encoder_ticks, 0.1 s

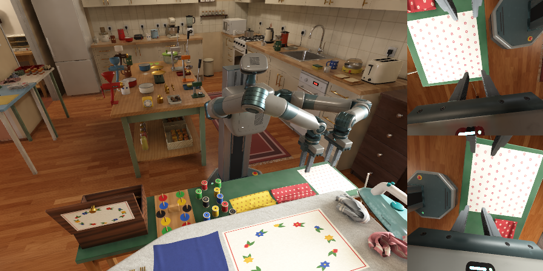R joints 121 -4 -118 96 -58 60 -5, 509 123 841, 1 1 -100, 100 -3 1, 37. L joints 89 55 -79 121 95 -99 -25, 511 284 841, 0 -1 -100, -100 2 0, 37. Torso joints 526. Base. Camera 1228 -625 1633, -81 22 -54, 28 96 -3
3429,1999,707,3138,1390,2736,1997,37,3064,2676,1153,3420,3131,921,1760,37,526,0,0,2048

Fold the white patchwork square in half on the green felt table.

3418,1992,698,3140,1379,2722,2005,37,3048,2681,1146,3427,3114,933,1760,37,525,0,0,2048
